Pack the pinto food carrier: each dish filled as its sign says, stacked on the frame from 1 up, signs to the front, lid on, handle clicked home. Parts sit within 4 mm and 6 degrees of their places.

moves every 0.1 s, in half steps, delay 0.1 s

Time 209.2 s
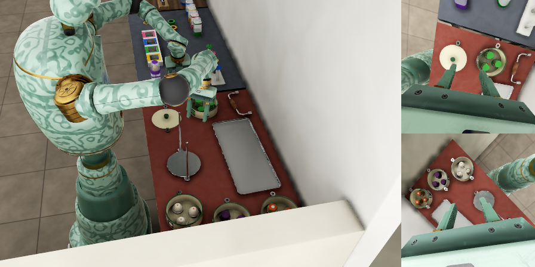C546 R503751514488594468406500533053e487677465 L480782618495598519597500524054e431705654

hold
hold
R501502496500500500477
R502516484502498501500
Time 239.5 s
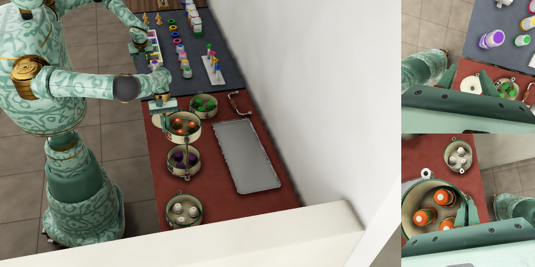C546 R472783527510590457403500477004e446696490 L435782645495598520597500525054e387705681

R498512499
R500506500
hold
hold
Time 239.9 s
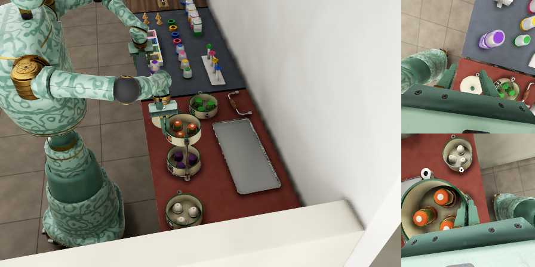C546 R472786527510590458403500477004e446698490 L435782645495598520597500525054e387705681

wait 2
R498512499
R498532499
R500550500
R499560502
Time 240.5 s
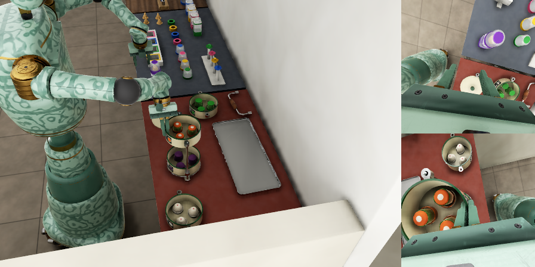C546 R472789526509590458403500477004e446700491 L435782645495598520597500525054e387705681

R499566502503498497500
R498566499
R498566499
R500566500
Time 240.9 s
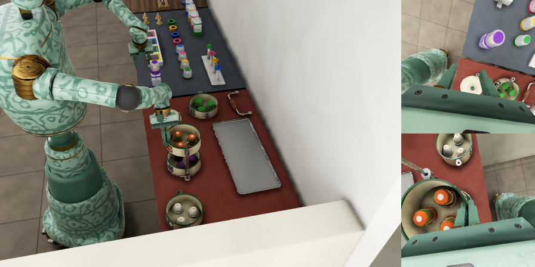C546 R471803527510590458403500477004e445710494 L435782645495598520597500525054e387705681

R499558502
R499548502
R500532500
R498518499
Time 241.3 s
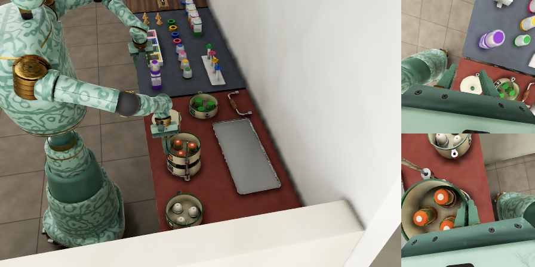C546 R471817527510590458403500477004e443720498 L435782645495598520597500525054e387705681

R500506500
hold
R499498502
hold
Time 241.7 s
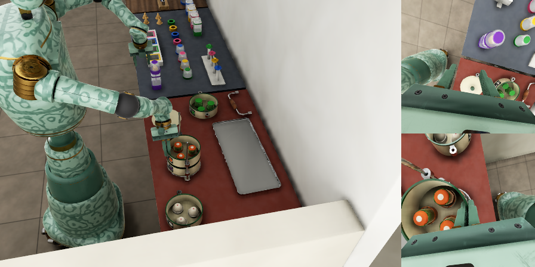C546 R471819527510590459403500477004e442722499 L435782645495598520597500525054e387705681

hold
hold
R500502500
R500506500
R498508499
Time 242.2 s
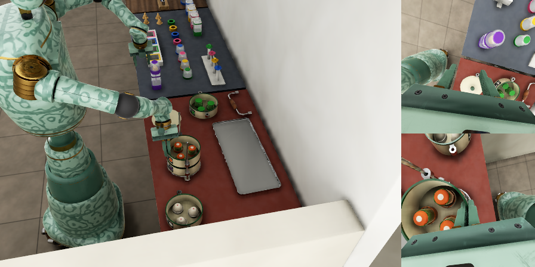C546 R471820527510590459403500477004e442722499 L435782645495598520597500525054e387705681

R498506499
hold
R500502500500500500520
hold
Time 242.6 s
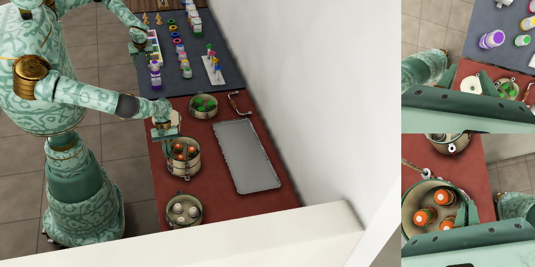C546 R471821527510590458403500477004e442723500 L435782645495598520597500525054e387705681

hold
hold
hold
hold
R498478499
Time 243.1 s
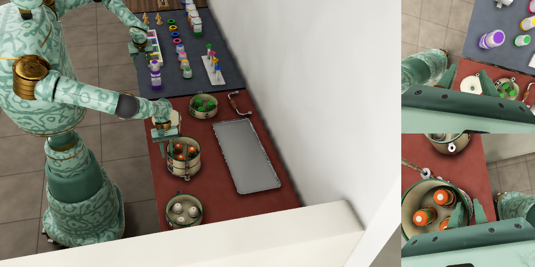C546 R471822527510590458403500477024e441724500 L435782645495598520597500525054e387705681

R496456499500500500506e510472478
R483436494
R466422487
R449420482
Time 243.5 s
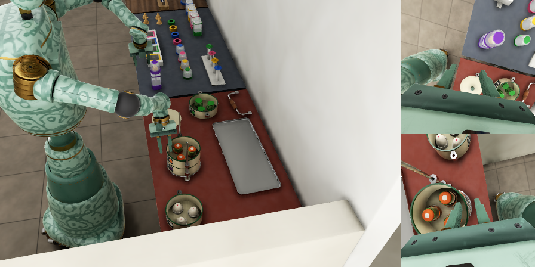C546 R469811526511590459403501477030e443718495 L435782645495598520597500525054e387705681

R437426479
R437434479
R445444481
R460460486
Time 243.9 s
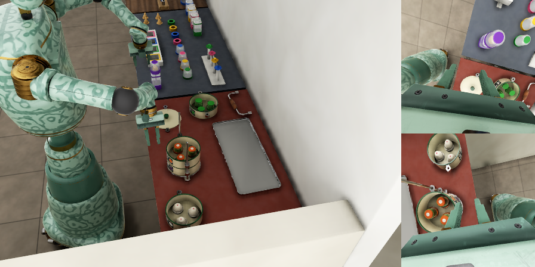C546 R457796522511591459403501476030e445705485 L435782645495598520597500525054e387705681

R473476491
R486488496
hold
hold
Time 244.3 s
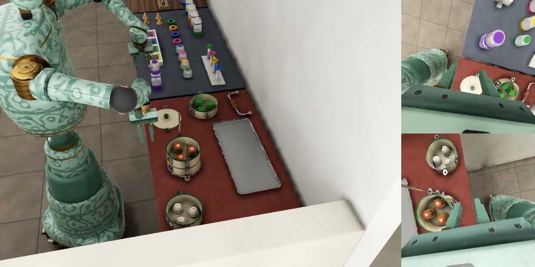C546 R452791521511590459403501477030e445701482 L435782645495598520597500525054e387705681

hold
B501500499
B503500496
B506499491
B509499486
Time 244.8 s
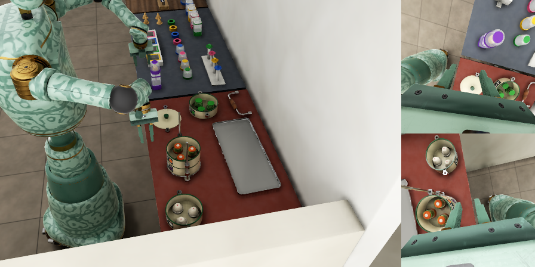C546 R452791520510590458403500477030e445701482 L436782645495598520597500525054e388705681

B513499481
B516498477
B518497473
B520497469
